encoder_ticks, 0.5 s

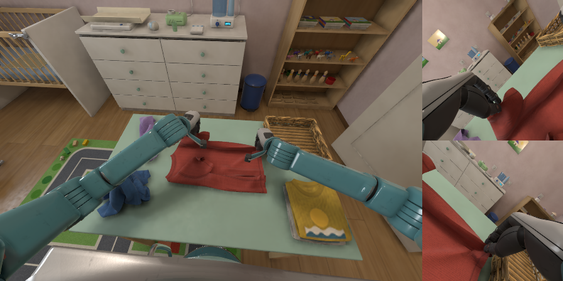R joints 50 37 -73 104 4 -66 75, 538 -151 841, 23 0 -97, 97 0 23, 0, tips 15 39 125, 20 52 126, 4 50 125. L joints 37 23 -47 106 4 -72 44, 549 105 894, 24 -1 -97, -96 13 -24, 0, tips 15 -38 125, 23 -50 125, 5 -49 125. Torso joints 326. Base. Camera 136 6 1374, 61 5 -79, 9 -100 0
2613,2469,1223,3229,2092,1292,2898,0,15,39,125,20,52,126,4,50,125,2474,2307,1519,3251,2089,1224,2550,0,15,-38,125,23,-50,125,5,-49,125,326,0,0,2048

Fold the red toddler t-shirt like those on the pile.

2561,2492,1215,3287,1982,1279,2951,0,17,58,118,20,39,121,4,45,123,2377,2330,1492,3363,1946,1198,2641,0,17,-56,118,20,-39,121,5,-45,123,326,0,0,2048
